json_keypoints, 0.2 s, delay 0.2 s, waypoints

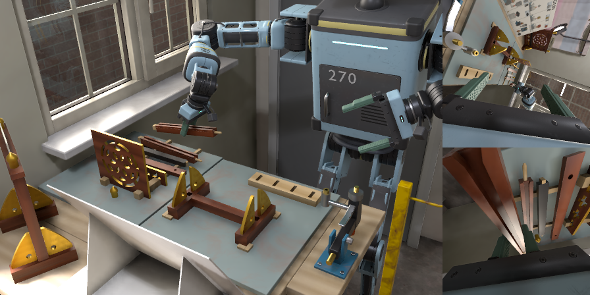R 390 -484 117, 0 -41 -91, 100 -1 0, 26. L 473 124 309, 37 -84 -41, 16 -37 91, 110. Base. Camera 1465 418 824, -71 -50 -49, -56 83 -5
{"right": {"points": [390.4, -434.2, 226.4, 367.5, -483.6, 117.0, 413.2, -484.0, 117.2]}, "left": {"points": [428.9, 224.0, 357.6, 483.8, 99.5, 368.1, 462.4, 147.9, 249.4]}, "base": [0.0, 0.0, 0.000]}

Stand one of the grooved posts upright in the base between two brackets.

{"right": {"points": [435.3, -384.7, 286.7, 424.7, -401.3, 167.9, 445.1, -401.5, 167.9]}, "left": {"points": [428.8, 225.1, 358.6, 483.5, 100.4, 368.7, 462.1, 149.2, 250.1]}, "base": [-0.1, 0.2, 0.000]}
